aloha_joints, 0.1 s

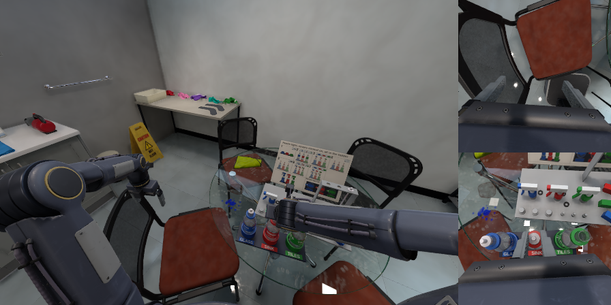R joints -13 17 12 127 -77 37 89, 446 -136 199, 55 -6 -83, -12 -99 0, 22. L joints 18 22 -6 90 -18 61 -16, 446 422 182, 0 0 -100, 0 -100 0, 110. Torso joints 478. Base. Camera 60 13 759, 81 11 -57, 13 -99 0
[0.320, 0.390, -0.108, 1.569, -0.319, 1.062, -0.278, 1.00, -0.223, 0.298, 0.204, 2.214, -1.344, 0.642, 1.557, 0.20, 0.478, 0.000, 0.000, 0.000]

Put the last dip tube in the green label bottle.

[0.320, 0.390, -0.108, 1.569, -0.319, 1.062, -0.278, 1.00, -0.157, 0.232, 0.205, 2.163, -1.210, 0.630, 1.342, 0.20, 0.478, 0.000, 0.000, 0.000]
